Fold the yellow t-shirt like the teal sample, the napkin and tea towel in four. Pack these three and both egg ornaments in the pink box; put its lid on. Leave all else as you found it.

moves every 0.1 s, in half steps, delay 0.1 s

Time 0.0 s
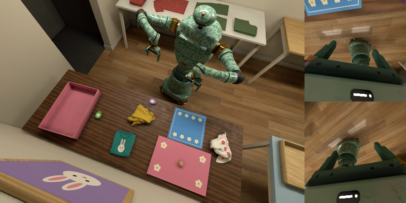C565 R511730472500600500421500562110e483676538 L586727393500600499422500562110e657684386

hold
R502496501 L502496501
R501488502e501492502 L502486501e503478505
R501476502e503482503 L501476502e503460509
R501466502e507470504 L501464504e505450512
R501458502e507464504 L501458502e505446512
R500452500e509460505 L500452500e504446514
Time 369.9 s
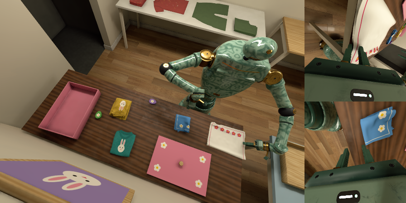C565 R584742356500600501467501405040e531688405 L704779285432570524434428523020e765720338

hold
hold
hold
hold
hold
hold
hold
hold
hold
hold
hold
hold
hold
hold
hold
hold
hold
hold
hold
hold
hold
hold
hold
hold
hold
hold
hold
hold
hold
hold
hold
hold
hold
hold
hold
hold
hold
hold
hold
hold
hold
hold
hold
hold
hold
hold
hold
L500500500500500500490
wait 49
L500498500500500500495
L500498500500500500495
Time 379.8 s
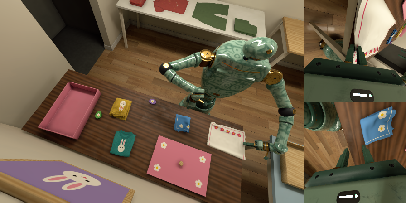C565 R584742356500600501467501405040e531688405 L704779285432570524434428523010e765720338

hold
hold
hold
L501500502
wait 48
L500490500499500496500
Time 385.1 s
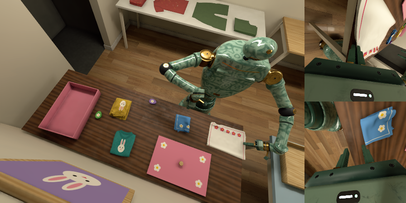C565 R584742356500600501467501405040e531688405 L704778285432570524434428523003e765720338

L498478501499500491500
L493472502497500491500
L493472504497500491500
L493470504497500491500
L491470503497500491500
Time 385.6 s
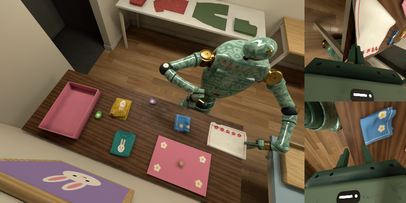C565 R584742356500600501467501405040e531688405 L703773286438575522429434525003e768716338

L488468505495500488500
L486468506495500484500
L484466505495500482500
L481464507493502481500
L479464508493502481500
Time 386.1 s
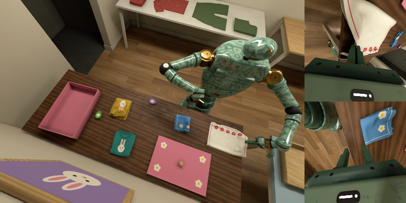C565 R584742356500600501467501405040e531688405 L699764287449584518420446527003e769711336

L476466511493500481500
L472468510495500482500
L470470510493500481500
L470476510493500481500
L469478513494500479500
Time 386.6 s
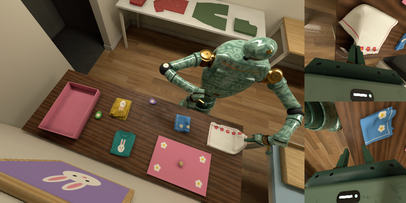C565 R584742356500600501467501405040e531688405 L692756289465593512412463530003e767707332

L467482513494502479500
L462482514493502481500
L460484515493500481500
L460484515494500479500
L458486514494500479500
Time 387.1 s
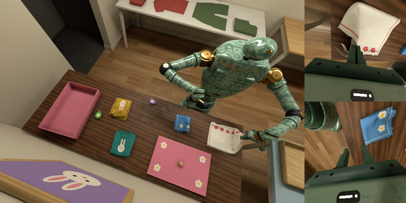C565 R584742356500600501467501405040e531688405 L683751293482598506407481532003e757704325

L457488516494500479500
L459492517493500481500
L460494515493500481500
L462498514493500481500
L462500514495500484500
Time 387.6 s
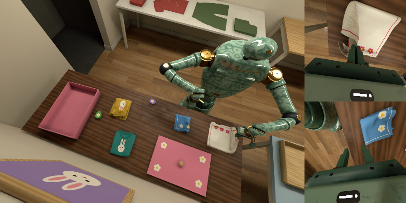C565 R584742356500600501467501405040e531688405 L671749297501600499406501533003e743700317

L464504514495500484500
L464506514495500484500
L465510512495500484500
L465512512495502484500
L465516512495502484500
